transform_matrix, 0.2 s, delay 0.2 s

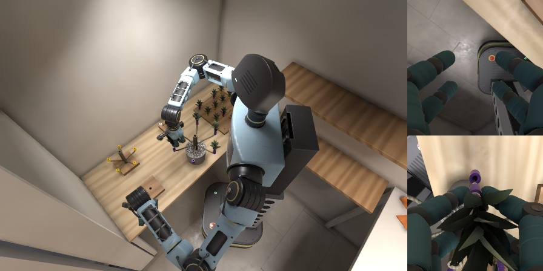R 375 -111 243, 0 0 -100, 73 -68 0, 8, tips 19 -12 131, 19 12 131, -19 6 128, -19 -7 128. L 430 245 194, 0 0 -100, 0 -100 0, 39, tips 19 27 131, 19 -28 131, -19 -28 131, -19 28 131. Base. Camera 180 474 1201, 5 -55 -83, -99 -11 1
right matrix: 0.679 0.734 0.002 0.375 0.734 -0.679 -0.005 -0.111 -0.002 0.004 -1.000 0.243; gripper: 0.008; thumb: 0.019 -0.012 0.131; index: 0.019 0.012 0.131; middle: -0.019 0.006 0.128; ring: -0.019 -0.007 0.128
left matrix: 1.000 0.000 -0.002 0.430 0.000 -1.000 -0.001 0.245 -0.002 0.001 -1.000 0.194; gripper: 0.039; thumb: 0.019 0.027 0.131; index: 0.019 -0.028 0.131; middle: -0.019 -0.028 0.131; ring: -0.019 0.028 0.131
base: 0.000 0.000 0.000

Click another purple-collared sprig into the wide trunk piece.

right matrix: 0.678 0.735 0.002 0.375 0.735 -0.678 -0.005 -0.113 -0.002 0.004 -1.000 0.237; gripper: 0.000; thumb: 0.019 -0.004 0.128; index: 0.019 0.000 0.126; middle: -0.019 0.002 0.127; ring: -0.019 -0.003 0.127
left matrix: 1.000 0.000 -0.003 0.431 0.000 -1.000 0.001 0.245 -0.003 -0.001 -1.000 0.194; thumb: 0.019 0.028 0.131; index: 0.019 -0.028 0.132; middle: -0.019 -0.028 0.132
